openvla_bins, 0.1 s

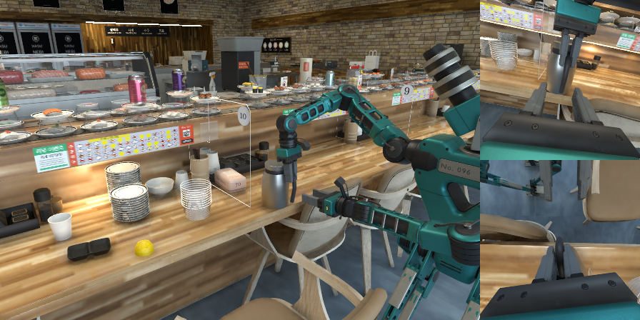R 195 68 1260, 12 97 23, -68 24 -70, 18. L 253 128 1185, -63 -16 76, 78 -21 59, 50. Camera 1325, -1 -95 -32

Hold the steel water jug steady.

128 129 124 128 137 131 0 125 127 132 128 128 128 135
